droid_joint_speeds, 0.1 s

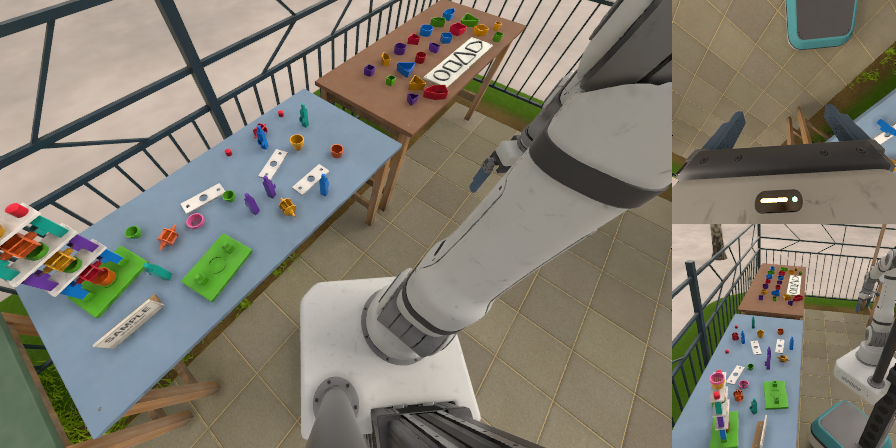R joints 45 6 124 0 50 -45, 332 -271 326, 0 0 -100, 0 100 0, 110. Torso joints 513. Base. Camera -12 146 806, 49 -4 -87, -8 -100 0

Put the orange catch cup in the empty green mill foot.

[0.01, -0.03, 0.02, 0.01, 0.01, -0.01, 0.00, 0.000, 0.219, 0.000, 0.00]
